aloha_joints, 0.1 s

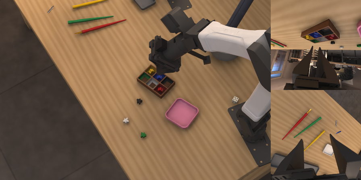R joints -17 -21 127 50 80 109, 353 -317 130, 43 4 -90, 75 -57 33, 75. L joints 67 -7 131 24 119 35, 240 29 63, 63 -24 -74, 39 92 3, 16. Camera 487 707 1250, -11 -47 -87, -93 35 -7
[1.172, -0.125, 2.283, 0.420, 2.078, 0.617, 0.22, -0.299, -0.365, 2.223, 0.873, 1.402, 1.905, 1.00]

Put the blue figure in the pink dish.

[1.175, -0.113, 2.297, 0.396, 2.080, 0.618, 0.22, -0.299, -0.365, 2.223, 0.873, 1.402, 1.905, 1.00]
